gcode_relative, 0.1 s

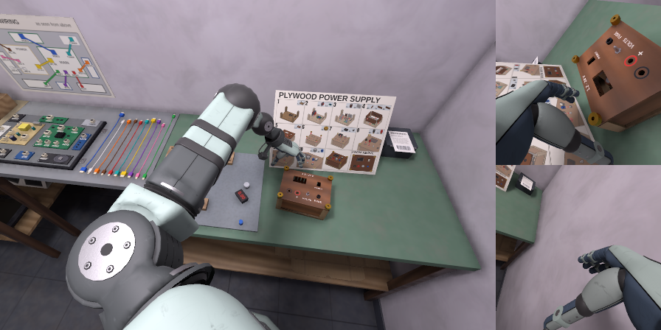R 332 -453 550, 0 0 -100, 100 0 0, 81, tips 13 -10 103, 18 89 104, 3 90 105, -11 90 102. L 580 305 106, -1 0 -100, -67 74 0, 81, tips 13 11 103, 20 -90 104, 5 -90 105, -8 -34 55. Base. Head 43 52. Camera 109 52 763, 45 42 -79, 69 -73 0

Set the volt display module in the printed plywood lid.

T2 G91 G1 X-0.1 Y0.4 Z2.0 A0.0 B0.0 C0.0 S78.4
T2 M100 (thumb) 0.1 -4.9 0.0
T2 M100 (index) 0.0 5.0 0.0
T2 M100 (middle) -0.1 4.2 0.0
